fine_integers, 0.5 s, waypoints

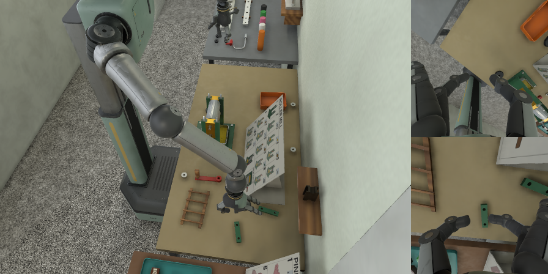R 540 -488 86, 0 -1 -100, 98 21 0, 30, tips 0 -25 129, 23 103 129, 0 23 131, -23 102 129. L 392 364 324, 0 -1 -100, 63 -78 1, 38, tips 0 29 145, 23 -100 131, 0 -27 147, -23 -103 129. Base. Camera 565 -1043 1277, -13 61 -78, 99 16 -5
53971,-48751,8645,19696,24428,-131,3007,0,-2517,12913,2303,10250,12908,0,2260,13072,-2303,10223,12922,39193,36369,32400,29554,10388,-104,3764,0,2855,14495,2303,-10011,13140,0,-2679,14656,-2303,-10285,12884,0,0,0

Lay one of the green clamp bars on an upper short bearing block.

54002,-48948,8445,19697,24422,-134,2968,0,-2484,12899,2303,10272,12870,0,2211,13030,-2303,10199,12929,39185,36331,32392,29530,10378,-137,3755,0,2812,14516,2303,-10329,12830,0,-2701,14662,-2303,-10352,12860,3153,-4754,-18
